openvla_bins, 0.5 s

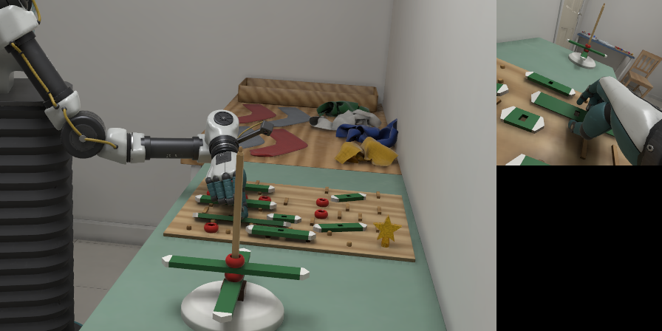R -12 97 1436, 24 97 -9, -14 -6 -99, 21, tips 15 22 124, 15 71 125, 6 44 74, -10 40 66, -22 39 59. Base. Camera 513, 5 -96 -27

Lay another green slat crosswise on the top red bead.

128 128 128 128 128 128 32 128 132 128 128 123 128 128 128 128 128 128 128 128 128 128 128 128 128
